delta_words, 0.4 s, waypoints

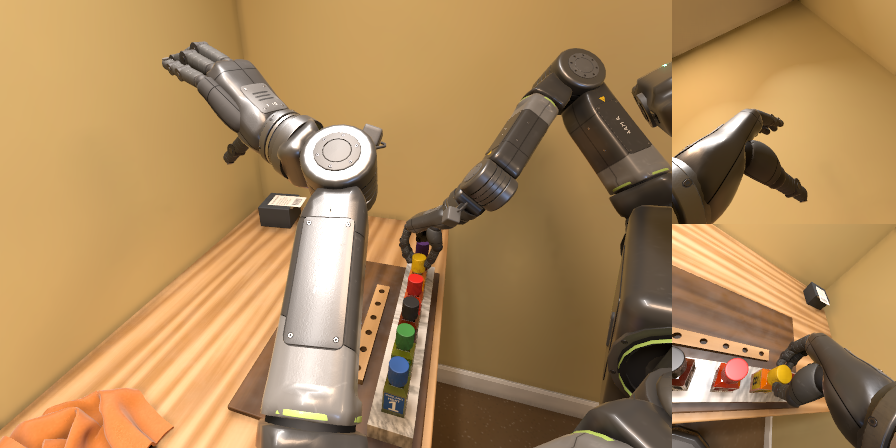R 172 434 600, 0 100 -1, -76 1 65, 22, tips 15 29 125, 23 66 125, 6 66 125, -10 42 56, -22 42 51. L -160 86 450, -74 34 58, 27 94 -21, 96, tips 15 12 123, 21 -106 124, 4 -106 125, -13 -107 122, -28 -104 102. Camera 574, -1 49 87, 100 2 0

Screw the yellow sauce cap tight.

R left 1 down 1 near 1 cw 55 close 15t501512497i499494498m500495498r500500500l500500500 L left 1 down 1 near 1 tipaway 0
